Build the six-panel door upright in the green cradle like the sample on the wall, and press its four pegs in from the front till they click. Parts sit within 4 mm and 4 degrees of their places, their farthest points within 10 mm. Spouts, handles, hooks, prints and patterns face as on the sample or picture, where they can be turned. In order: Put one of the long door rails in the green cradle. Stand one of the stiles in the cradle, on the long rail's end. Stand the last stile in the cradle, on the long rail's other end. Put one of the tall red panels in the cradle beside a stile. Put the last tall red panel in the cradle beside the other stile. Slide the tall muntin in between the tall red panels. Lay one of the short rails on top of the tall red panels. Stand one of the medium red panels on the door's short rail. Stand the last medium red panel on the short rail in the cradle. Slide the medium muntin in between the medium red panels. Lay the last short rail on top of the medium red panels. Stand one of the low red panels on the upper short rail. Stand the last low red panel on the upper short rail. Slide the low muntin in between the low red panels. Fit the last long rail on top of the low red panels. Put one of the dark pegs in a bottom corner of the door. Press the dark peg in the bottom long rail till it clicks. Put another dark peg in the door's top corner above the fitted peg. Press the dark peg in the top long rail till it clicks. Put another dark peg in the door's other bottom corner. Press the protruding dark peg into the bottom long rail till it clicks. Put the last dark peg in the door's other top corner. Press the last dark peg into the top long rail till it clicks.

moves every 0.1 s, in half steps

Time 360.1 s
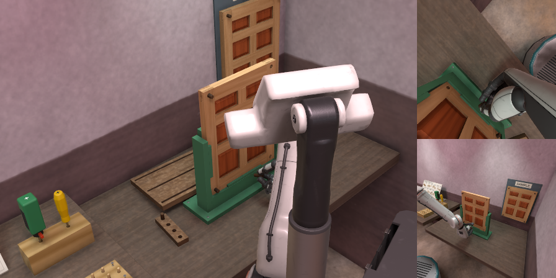C534 R531756578429535562531593482000t521557676i534578678m509577678r485561579l469560572e537634466

R564518565518518529500
R558518561517516528500
R550518556517514526500
R534516543514512520500
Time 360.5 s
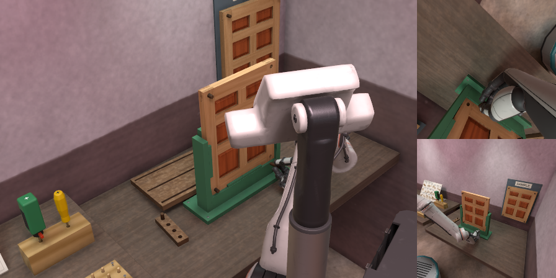C534 R545759593432512572509599492000t521557676i534578678m509577678r485561579l469560572e549648476

R517510526509508512500
R505504513505506507500
R500500506
hold
